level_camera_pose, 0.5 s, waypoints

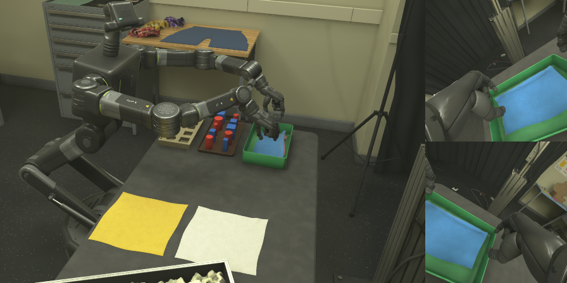R 254 804 1399, 13 99 9, 96 -11 -25, 25, tips 15 19 124, 15 74 126, 6 43 74, -10 40 66, -21 39 59. L 304 805 1594, 8 99 -14, -96 11 25, 25, tips 15 -19 125, 15 -75 126, 6 -43 74, -10 -40 66, -21 -39 59. Base. Camera 932, 2 51 86, 100 -4 0
R564701600513599509596489475025t500500500i500500500m500500500r500500500l500500500 L576701648508599486404511525025t500500500i500500500m500500500r500500500l500500500 B500500500

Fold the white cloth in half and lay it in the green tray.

R564701600513599509596490475025l501500501 L576701649508599486404511525025r500499499 B500476500
